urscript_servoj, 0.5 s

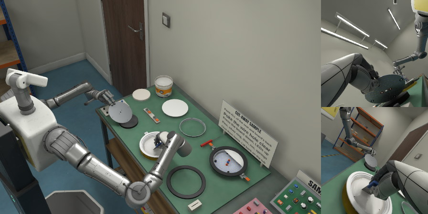R joints 16 68 -7 99 126 -72 -63, 539 -374 83, 6 42 -91, 22 88 42, 3, tips 17 41 134, 26 59 135, 6 60 134, -11 46 60. L joints 23 31 -14 91 141 -62 -83, 581 70 99, 8 -95 -29, -3 29 -96, 0, tips 17 -40 133, 25 -52 135, 7 -52 134, -11 -47 60. Torso joints 659. Base. Camera -311 -1176 1402, 55 51 -66, 68 -73 0
servoj([0.2806, 1.1864, -0.1235, 1.7299, 2.1945, -1.2553, -1.1019]) # right
rq_move(248) # right
set_thumb([0.017, 0.041, 0.134]) # right
set_index([0.026, 0.059, 0.135]) # right
set_middle([0.006, 0.060, 0.134]) # right
set_ring([-0.011, 0.046, 0.060]) # right
servoj([0.4070, 0.5395, -0.2502, 1.5914, 2.4665, -1.0748, -1.4512]) # left
rq_move(255) # left
set_thumb([0.017, -0.040, 0.133]) # left
set_index([0.025, -0.052, 0.135]) # left
set_middle([0.007, -0.052, 0.134]) # left
set_ring([-0.011, -0.047, 0.060]) # left
set_torso([0.659])
set_base([0.000, 0.000, 0.0000])

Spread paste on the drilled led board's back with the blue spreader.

servoj([0.2777, 1.2120, -0.0911, 1.5852, 2.2448, -1.3735, -1.2042]) # right
rq_move(255) # right
set_thumb([0.018, 0.087, 0.106]) # right
set_index([0.019, 0.033, 0.121]) # right
set_middle([0.005, 0.040, 0.123]) # right
servoj([0.4082, 0.5388, -0.2503, 1.5888, 2.4667, -1.0757, -1.4513]) # left
set_thumb([0.015, -0.085, 0.106]) # left
set_index([0.018, -0.028, 0.121]) # left
set_middle([0.004, -0.034, 0.122]) # left
set_base([0.000, 0.000, -0.0006])
